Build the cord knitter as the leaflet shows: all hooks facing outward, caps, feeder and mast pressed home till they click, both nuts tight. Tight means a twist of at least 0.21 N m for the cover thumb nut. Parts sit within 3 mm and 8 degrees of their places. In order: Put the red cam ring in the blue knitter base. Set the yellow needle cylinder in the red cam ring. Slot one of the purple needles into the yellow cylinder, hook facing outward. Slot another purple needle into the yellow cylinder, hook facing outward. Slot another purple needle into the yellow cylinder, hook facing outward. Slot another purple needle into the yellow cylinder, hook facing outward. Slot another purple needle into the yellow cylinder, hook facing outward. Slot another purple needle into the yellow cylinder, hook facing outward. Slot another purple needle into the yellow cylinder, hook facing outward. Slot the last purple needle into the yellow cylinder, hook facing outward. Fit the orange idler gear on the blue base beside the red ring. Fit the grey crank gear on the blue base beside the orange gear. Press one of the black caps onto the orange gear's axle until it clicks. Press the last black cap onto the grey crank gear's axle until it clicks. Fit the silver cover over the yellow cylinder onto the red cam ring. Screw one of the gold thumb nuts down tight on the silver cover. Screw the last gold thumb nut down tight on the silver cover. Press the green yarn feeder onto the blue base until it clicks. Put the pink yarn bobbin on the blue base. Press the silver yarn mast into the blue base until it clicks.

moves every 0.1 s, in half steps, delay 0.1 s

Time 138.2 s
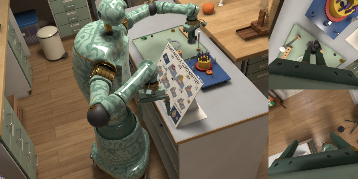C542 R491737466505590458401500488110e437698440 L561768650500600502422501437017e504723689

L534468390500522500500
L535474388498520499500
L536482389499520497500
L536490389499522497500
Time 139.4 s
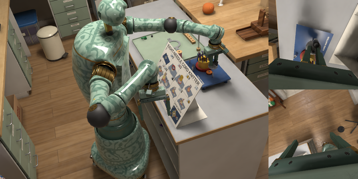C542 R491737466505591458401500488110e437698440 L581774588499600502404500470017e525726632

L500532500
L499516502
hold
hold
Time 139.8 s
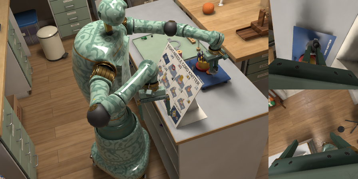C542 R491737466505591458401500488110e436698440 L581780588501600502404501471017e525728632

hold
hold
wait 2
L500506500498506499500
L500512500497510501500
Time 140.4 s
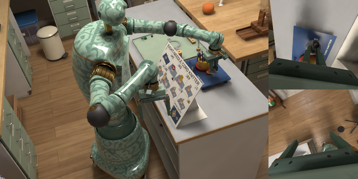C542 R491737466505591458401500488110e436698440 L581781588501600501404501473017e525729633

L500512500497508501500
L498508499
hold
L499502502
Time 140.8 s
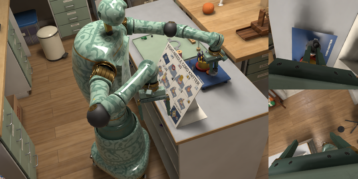C542 R491737466505591458401500488110e436698440 L581783588500600500403500476017e524730633

hold
hold
hold
L498514499
L500528500
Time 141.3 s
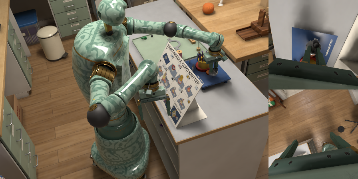C542 R491737466505591458401500488110e436698440 L581784588500600500403501476017e524731633

L500534500
L500532500
L500526500
L500516500
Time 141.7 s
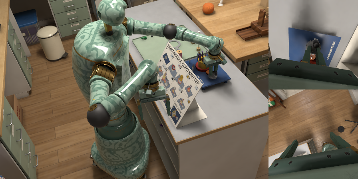C542 R491737466505591458401500488110e437698440 L581791588500600500403500476017e523734631

L500508500
hold
hold
L500504500500500500510
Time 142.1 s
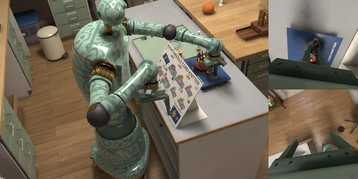C542 R491737466505591458401500488110e437698440 L581792588500600500403500476017e523735631

hold
hold
hold
hold
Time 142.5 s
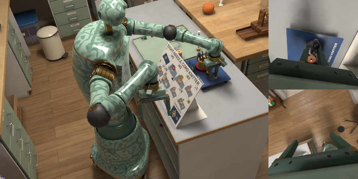C542 R491737466505591458401500488110e436698440 L582793588500600500403500476027e523735631

hold
hold
L499474502
L497448501
L496432502500498500500
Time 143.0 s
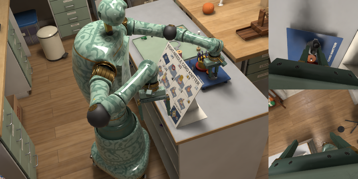C542 R491737466505591458401500488110e436698440 L582789588500600500403500476027e524733633

L492428509
L483424529502496501500
L469426554502494501500
L453438577500494500500
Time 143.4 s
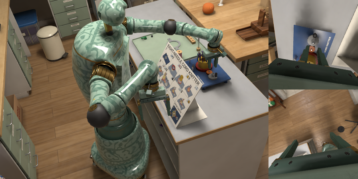C542 R491737466505591458401500488110e436698440 L579773592501600501404501474027e525726643

L442452596499492502500
L438470603501490503500
L435480604501490503500
L434488605500488504500
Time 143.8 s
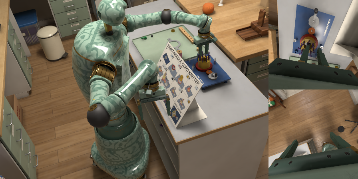C542 R491737466505591458401500488110e436698440 L567764613502600501405502468027e518723670

L434494610500486504500
L434500610501486503500
L432504609501486503500
L432508609501486503500
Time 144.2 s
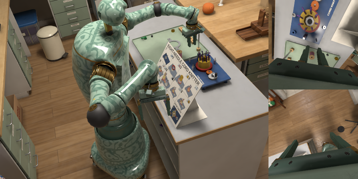C542 R491737466505591458401500488110e436698440 L553763637501600500409501458027e501721692

L435510608501486503500
L436512606501484503500
L435516608501484503500
L432518609501486503500
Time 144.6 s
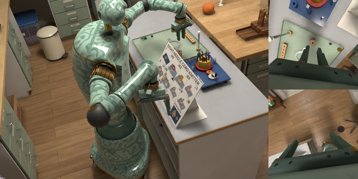C542 R491737466505591458401500488110e436698440 L538765660501600501415501448027e479719707

L434520605500486500500
L436522606500484500500
L437524605502486501500
L438526603502486501500
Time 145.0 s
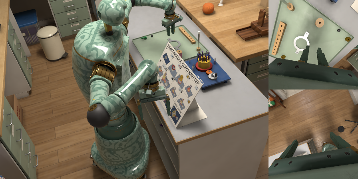C542 R491737466505591458401500488110e436698440 L524770684500600500421500439027e455711713

L438528603500486500500
L438532603500488500500e426484496
L438536603502490501500
L440540599502490501500
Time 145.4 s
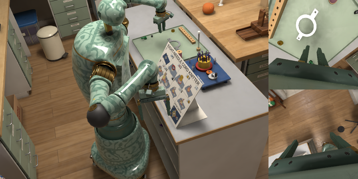C542 R491737466505591458401500488110e436698440 L511777707500600500427500431027e439707713

L441546598502490501500
L445552591500490500500e472508496
L452556579500492500500e487516499
L468552555
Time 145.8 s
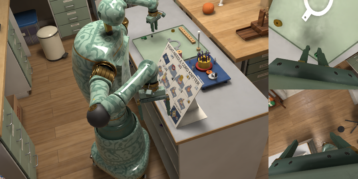C542 R491737466505591458401500488110e436698440 L498788728499600500433499426027e432708712

L484542528503498499500
L494524510
L499506502
hold
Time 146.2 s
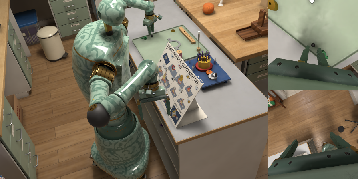C542 R491737466505591458401500488110e436698440 L494796734499600501434500425027e433709712

hold
hold
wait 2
L501520498
L503538499
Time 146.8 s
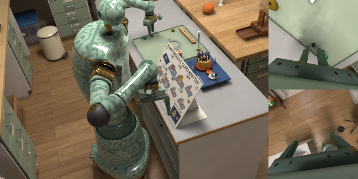C542 R491737466505591458401500488110e437698440 L495797733499600501434500425027e434709712

L503538499499500502500
L500530500
L500516500
hold
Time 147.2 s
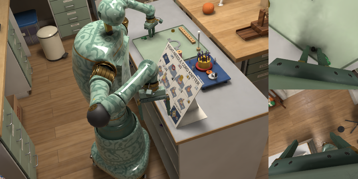C542 R491737467505591458401500488110e437698440 L495804733498600500434499425027e438711713

hold
L498498499500500500481
hold
L500500500
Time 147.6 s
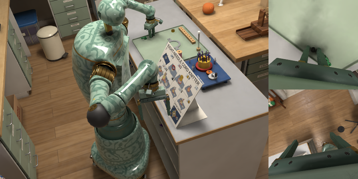C542 R491737466505591458401500488110e436698440 L495804733499600500434499425014e438711713

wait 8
L500502500
hold
hold
L503482495
L508464486501502498500
L522454462500504500500e488492497
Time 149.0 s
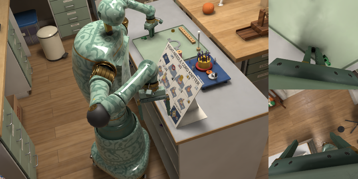C542 R491737467505590458401500488110e437698440 L496802733499600501434500425014e436710713

L537452436499506502500e500498500
L549450420499508502500
L557452410498512499500
L561456403498514499500
